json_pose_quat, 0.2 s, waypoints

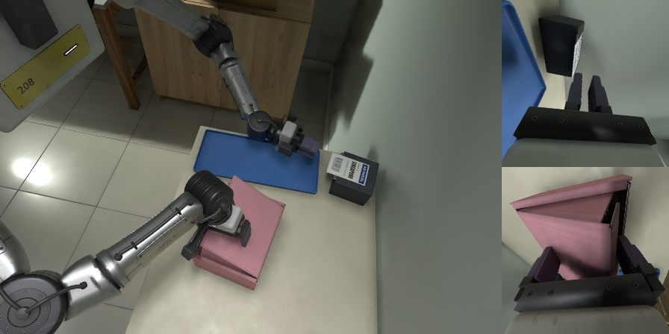R 526 -68 123, 21 1 -98, -98 -6 -21, 94. L 634 275 105, 99 5 -9, 9 0 100, 14. Base. Camera 650 -309 856, -17 50 -85, 90 42 7
{"right": {"position": [0.526, -0.068, 0.123], "rotation": [0.078, -0.725, 0.680, -0.073], "gripper": 0.094}, "left": {"position": [0.634, 0.275, 0.105], "rotation": [0.464, 0.509, 0.533, 0.491], "gripper": 0.014}, "base": [0.000, 0.000, 0.000]}

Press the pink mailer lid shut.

{"right": {"position": [0.520, -0.068, 0.126], "rotation": [0.099, -0.723, 0.677, -0.096]}, "left": {"rotation": [0.464, 0.508, 0.534, 0.491]}}
